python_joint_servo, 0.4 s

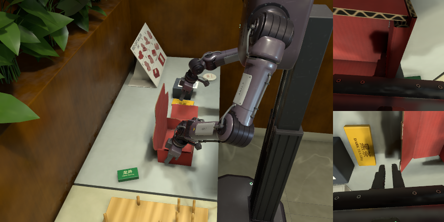R joints -25 14 -1 100 -16 -54 25, 374 -265 98, 34 -1 -94, 3 100 0, 14. L joints 16 33 -73 80 -1 -45 76, 394 134 23, 41 -1 -91, 2 100 0, 9. Torso joints 901. Base. Camera 240 1082 1027, 13 -79 -60, -99 -15 -2
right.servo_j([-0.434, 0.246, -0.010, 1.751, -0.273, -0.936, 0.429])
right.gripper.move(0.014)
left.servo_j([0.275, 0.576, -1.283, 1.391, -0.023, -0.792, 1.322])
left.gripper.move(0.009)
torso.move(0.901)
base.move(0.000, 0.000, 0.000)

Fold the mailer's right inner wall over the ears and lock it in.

right.servo_j([-0.361, 0.255, -0.051, 1.531, -0.215, -0.790, 0.386])
left.servo_j([0.277, 0.556, -1.310, 1.343, 0.022, -0.760, 1.311])
left.gripper.move(0.006)
torso.move(0.900)
